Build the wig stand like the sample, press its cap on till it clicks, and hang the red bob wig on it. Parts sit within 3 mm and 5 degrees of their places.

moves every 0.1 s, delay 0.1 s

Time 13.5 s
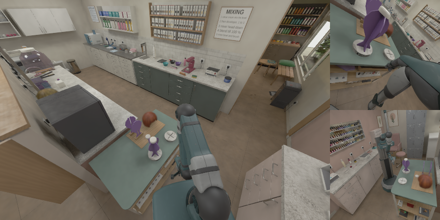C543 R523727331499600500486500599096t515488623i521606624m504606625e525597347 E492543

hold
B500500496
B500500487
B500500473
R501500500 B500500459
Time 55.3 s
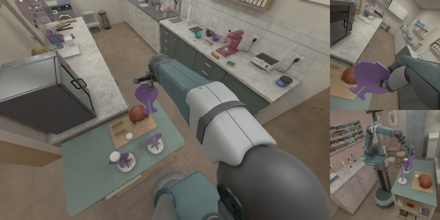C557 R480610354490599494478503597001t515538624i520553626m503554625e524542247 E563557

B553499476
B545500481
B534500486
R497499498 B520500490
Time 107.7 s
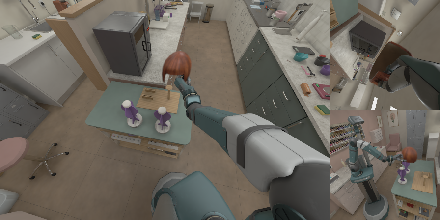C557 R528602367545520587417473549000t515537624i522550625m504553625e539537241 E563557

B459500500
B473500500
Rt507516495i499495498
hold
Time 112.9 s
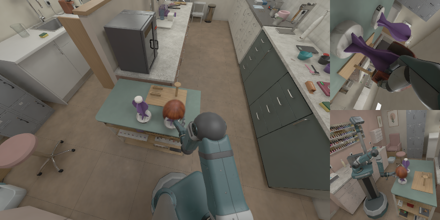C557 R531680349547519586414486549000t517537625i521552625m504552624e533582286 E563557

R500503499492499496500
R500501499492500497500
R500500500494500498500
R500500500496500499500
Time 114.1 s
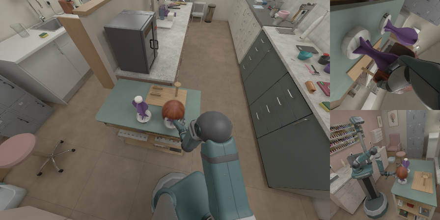C557 R531682349548527584413500549004t517535625i522555626m504552624e533576283 E563557

Rt499497500i500507500m500509501
Rm500506501
Rt499501500
Rt499501500
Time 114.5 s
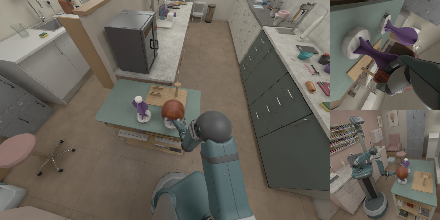C557 R531682349548527584413500549018t516530625i521563626m504562625e533576283 E563557

Ri500499500
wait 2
Rt500506500i500494500m500496501
Ri500494500
Ri500493500m500495500
Rt500505499i500493499m500494499
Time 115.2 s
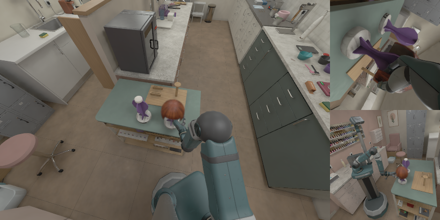C557 R531682349548527584413500549008t515535625i521557626m504559626e533576283 E563557

Rt500505499i500494499m500494499
Rt500500499i500498499m500494500
Rt500503499i499496499m500500499
Rt501509497i499493497m500500499
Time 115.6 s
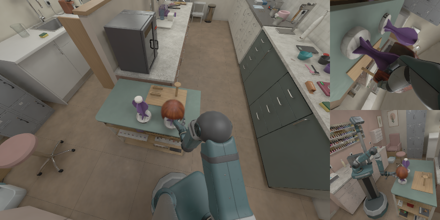C557 R531682349548527584413500550003t515535625i522554626m504553625e533576283 E563557

Rt501516495i499490496m500499498
Rt501517494i499489495m500497498
hold
Rt501515495i499488496
hold
Ri498488495
hold
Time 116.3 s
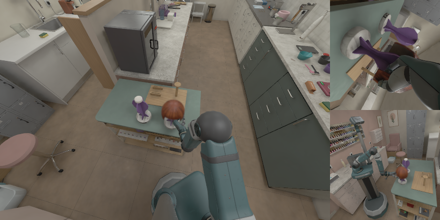C557 R531682349548527584413500550001t516538624i522554626m504553624e533576283 E563557

R500498499501500501500
R500494499503500503500
R500488499505501506500
R500480499508502510500
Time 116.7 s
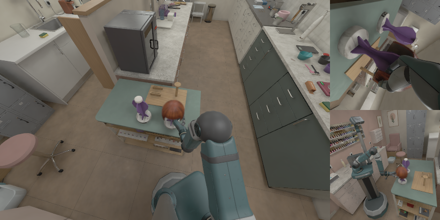C557 R531680349547526584413496550000t514538624i520553625m504554624e533576283 E563557

R500473499510501512500
R500469499510501511500t504514495i500491497m501493497
R500467499507501508500t506514495i500493497m501489495
R500464500504500505500
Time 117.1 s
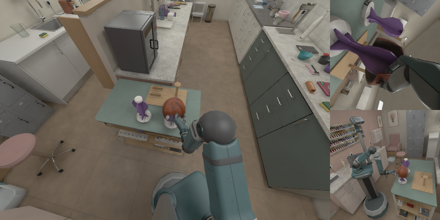C557 R531669349545522586417476550002t511538624i520551625m504559626e534573281 E563557

R500461500t508514495
R501458499
R501458499
R501460500
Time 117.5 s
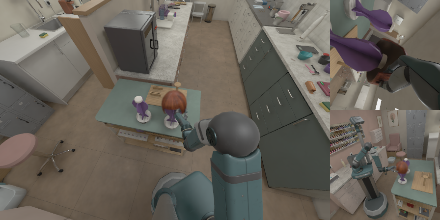C557 R531652349545522587417473549002t512538624i521551625m504557626e535560272 E563557

R500472500
hold
hold
Rt508514496i500493498
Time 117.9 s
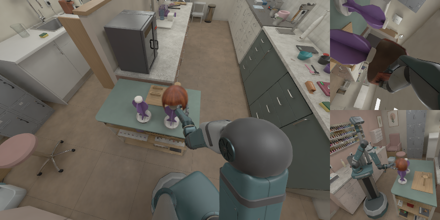C557 R531643349545522587417473549001t513538624i521551625m504557626e537550263 E563557

hold
hold
hold
R500499500501500501500
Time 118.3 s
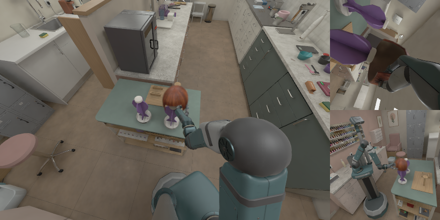C557 R531643349545522587417473549001t513538624i521551625m504556626e537551264 E563557

R500497500
R500499499
R500502499i499494497m501489494
hold
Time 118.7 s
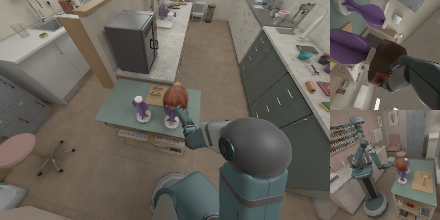C557 R531643349545521587417472549001t514538624i521551625m504556626e537551263 E563557

Rt508515494
hold
hold
R500504500503500503500
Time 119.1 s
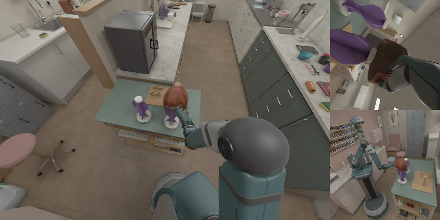C557 R531643349545521587417472549001t514538624i521551625m505556625e536551264 E563557

R500510499505500505500
R500522499505500505500
R500531499504500503500
R500536499
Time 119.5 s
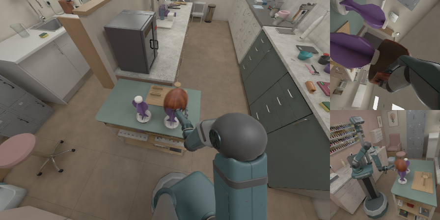C557 R531650349543519588419465547001t515538624i521551625m505556625e536557270 E563557

R500537499501500501500
R500536499
R500536500
R500533500
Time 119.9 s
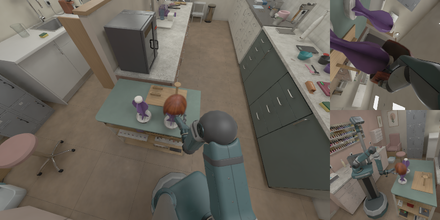C557 R531665348543518588419464547000t516538624i521552625m505555625e534572281 E563557

R500528499
R500522499
R500517499
R500512500
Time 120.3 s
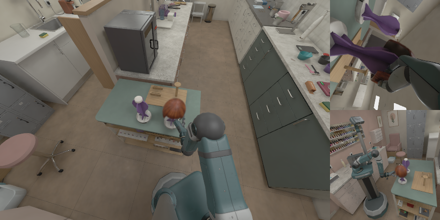C557 R531677348543518588419464547000t516538624i521552625m505554624e533584286 E563557

R500508500
hold
hold
hold
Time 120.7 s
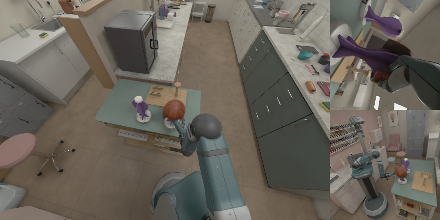C557 R531679348543518588419464547001t516538624i521552625m505554624e533588288 E563557

hold
hold
R501500500498500498500
R502501501496500495500
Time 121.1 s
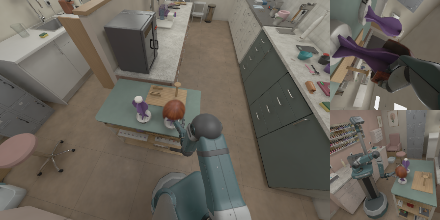C557 R531680348543518588419464547000t516538624i521552625m505554624e533588288 E563557

R502502502496500495500
R501504501495500495500
R501505501493500492500
R500503501491499490500
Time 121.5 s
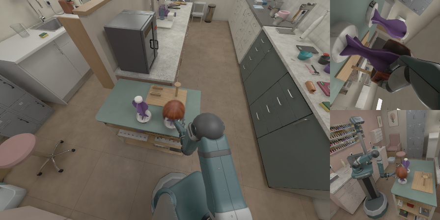C557 R531681349545521587417475550001t516538624i521552625m505554624e533585287 E563557

R500500500490499489500
R500499500490498489500t505514495m499493496
R500499500492499492500
R500500500495499495500
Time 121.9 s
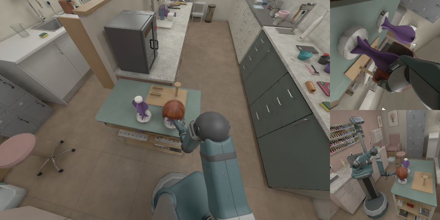C557 R532682349547525584414495550000t517538624i521553625m504552623e533578284 E563557

Rm501496498
hold
hold
Rt502511496i499493497
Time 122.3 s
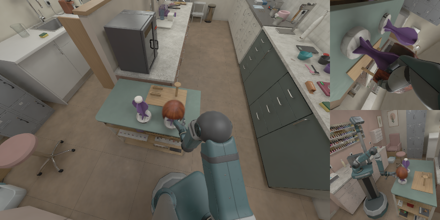C557 R532682349548527584413499550001t517537624i521554626m505552623e534576283 E563557

Rt501504499i500497499m500499499
Rt500499500i500501500m500501500
Rt500497500i500503500m499503500
Rt500495500i500505500m500505500
Rt499494500i500508500m500507501
Rt499496500i500506500m500506501
Rt499499500m500504501
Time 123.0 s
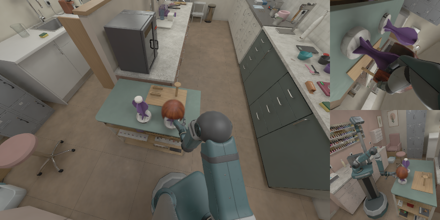C557 R532682349548527584413499550011t517533624i521559626m504557624e534576283 E563557

Rt499500500m500502501
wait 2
Rt499504500i500494500m500495500
hold
Rt500504500i500494500m500495500
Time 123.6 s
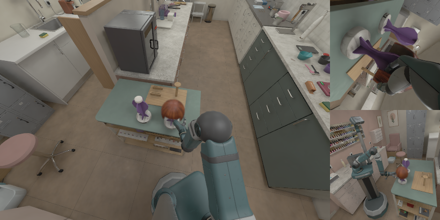C557 R532682349548527584413499550015t516532624i521562626m504561625e534576283 E563557

Rt500504500i500493499m500495500
Rt500504500i500494500m500495500
Rt500502500m500495500
Rt500503499i499497499m500500499
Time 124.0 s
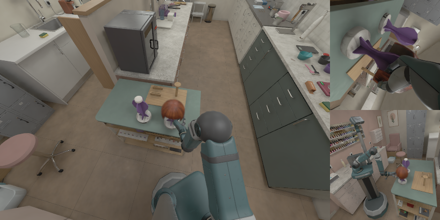C557 R532682349548527584413499550004t515535624i522555626m504554625e534576283 E563557

Rt501509497i499494497m500499499
Rt502515495i499491496m500498498
Rt502515494i499490495m500497498
Rt501515495i499489496m500496498
